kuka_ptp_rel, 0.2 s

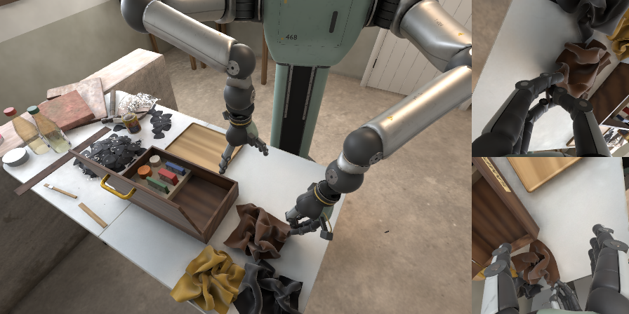R joints 104 35 -109 115 -75 6 31, 470 -153 145, 0 1 -100, -74 67 0, 126, tips 0 -76 145, 23 74 146, 0 74 147, -23 74 147. L joints 89 20 -107 76 -55 9 -109, 621 30 68, 8 -31 -95, 20 -92 32, 0, tips 0 3 144, 23 11 141, 0 -11 150, -23 10 141. Torso joints 685. Base. Camera 978 -32 729, -65 -18 -74, -22 97 -4

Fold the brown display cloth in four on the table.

R: PTP_REL {A1 -0.01, A2 0.03, A3 -0.01, A4 -0.03, A5 0.01, A6 0.00, A7 -0.05}
L: PTP_REL {A1 1.76, A2 1.37, A3 0.77, A4 3.52, A5 -3.00, A6 -0.84, A7 3.55}
L: GRIP(0.6)
